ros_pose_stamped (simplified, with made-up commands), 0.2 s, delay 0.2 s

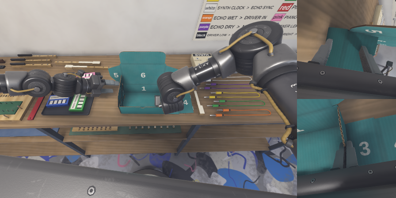R 528 -25 32, 63 8 -77, 13 -99 0, 3. L 521 230 98, 50 -67 -55, 8 -60 80, 60. Base. Head 7 55. Camera 121 9 600, 57 7 -82, 12 -99 0
right_pose: {position: {x: 0.5284, y: -0.0253, z: 0.0324}, orientation: {x: -0.939, y: -0.062, z: -0.337, w: 0.021}}
right_gripper: {position: 0.0026}
left_pose: {position: {x: 0.5210, y: 0.2303, z: 0.0975}, orientation: {x: 0.868, y: 0.152, z: 0.215, w: 0.421}}
left_gripper: {position: 0.0597}
base: {forward: 0.0000, left: 0.0000, turn_left: 0.000}
head: {pan: 0.120, tilt: 0.959}

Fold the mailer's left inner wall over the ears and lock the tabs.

right_pose: {position: {x: 0.5286, y: -0.0252, z: 0.0313}, orientation: {x: -0.939, y: -0.064, z: -0.336, w: 0.025}}
right_gripper: {position: 0.0000}
left_pose: {position: {x: 0.5250, y: 0.2219, z: 0.0951}, orientation: {x: 0.868, y: 0.154, z: 0.221, w: 0.416}}
